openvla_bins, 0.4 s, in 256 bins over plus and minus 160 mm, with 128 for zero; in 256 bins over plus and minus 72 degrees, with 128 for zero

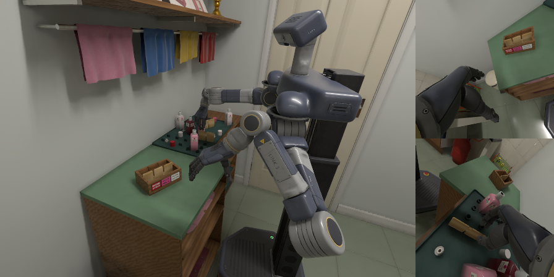R -33 -77 1421, -3 89 45, -34 41 -85, 24, tips 15 27 125, 23 66 125, 6 66 125, -10 40 66, -21 39 60. L 12 123 677, -4 89 45, 98 12 -15, 96, tips 15 12 123, 21 -106 124, 4 -106 125, -13 -107 122, -28 -104 102. Base. Camera 678, 4 -89 -45

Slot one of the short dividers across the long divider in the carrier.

127 145 137 128 128 128 65 128 128 128 128 128 128 128 128 128 128 128 128 128 128 128 128 128 128 128 128 128 255 128 128 128 128 128 128 128 128 128 128 128 128 128 128 128 128 128 128
